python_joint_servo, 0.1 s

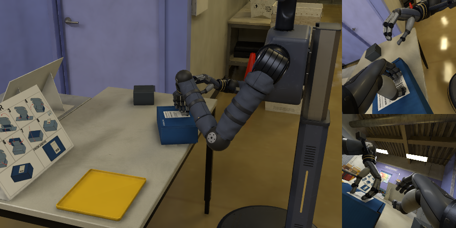R joints -20 24 -1 119 125 -30 -93, 442 -141 912, 65 64 -41, 35 23 91, 28, tips 15 25 124, 21 68 125, 4 68 126, -13 69 121, -28 71 110. L joints 26 12 -33 112 45 -90 -14, 439 -5 856, -7 -5 -100, -42 91 -1, 32, tips 15 -23 124, 21 -70 125, 4 -70 125, -13 -71 122, -28 -73 109. Torso joints 667. Base. Camera -48 1661 1572, 29 -87 -39, -95 -32 1
right.servo_j([-0.347, 0.420, -0.014, 2.084, 2.190, -0.515, -1.630])
right.gripper.move(0.028)
right.move_thumb(0.015, 0.025, 0.124)
right.move_index(0.021, 0.068, 0.125)
right.move_middle(0.004, 0.068, 0.126)
right.move_ring(-0.013, 0.069, 0.121)
right.move_little(-0.028, 0.071, 0.110)
left.servo_j([0.457, 0.213, -0.579, 1.954, 0.789, -1.570, -0.238])
left.gripper.move(0.032)
left.move_thumb(0.015, -0.023, 0.124)
left.move_index(0.021, -0.070, 0.125)
left.move_middle(0.004, -0.070, 0.125)
left.move_ring(-0.013, -0.071, 0.122)
left.move_little(-0.028, -0.073, 0.109)
torso.move(0.667)
base.move(0.000, 0.000, 0.000)

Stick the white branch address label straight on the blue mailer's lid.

right.servo_j([-0.350, 0.421, -0.014, 2.090, 2.189, -0.513, -1.628])
right.move_thumb(0.016, 0.026, 0.124)
right.move_ring(-0.013, 0.068, 0.121)
left.servo_j([0.471, 0.212, -0.573, 1.970, 0.803, -1.593, -0.222])
left.move_thumb(0.015, -0.023, 0.125)
left.move_middle(0.003, -0.071, 0.125)
